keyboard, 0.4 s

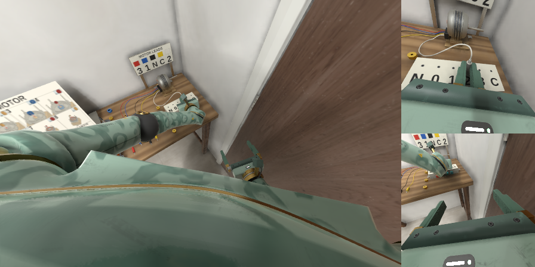R 150 543 195, -24 34 91, 94 -15 31, 110. L -107 621 534, -41 37 83, 90 1 44, 10. Base. Camera 674, 0 90 44, 100 0 0

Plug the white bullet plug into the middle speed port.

L> r9 x10
